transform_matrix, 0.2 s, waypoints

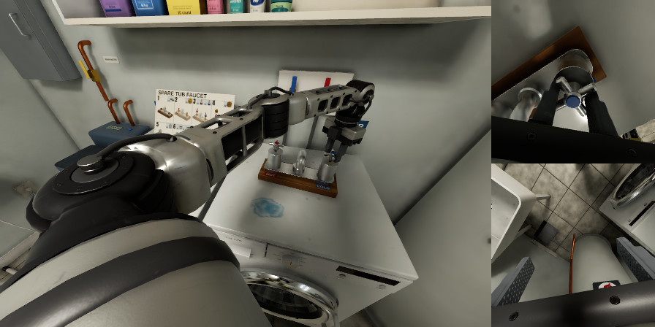R 358 -310 420, 0 0 -100, 0 100 0, 110. L 614 279 143, -1 0 -100, -19 -98 0, 34. Base. Head 55 38. Camera 90 70 475, 46 64 -61, 82 -58 0
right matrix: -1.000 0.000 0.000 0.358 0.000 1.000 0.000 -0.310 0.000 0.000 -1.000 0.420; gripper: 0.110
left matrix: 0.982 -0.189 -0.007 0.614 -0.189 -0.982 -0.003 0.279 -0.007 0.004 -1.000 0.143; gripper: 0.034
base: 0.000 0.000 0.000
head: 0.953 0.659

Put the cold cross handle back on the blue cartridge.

left matrix: 0.982 -0.189 -0.007 0.614 -0.189 -0.982 -0.003 0.279 -0.007 0.004 -1.000 0.136; gripper: 0.000
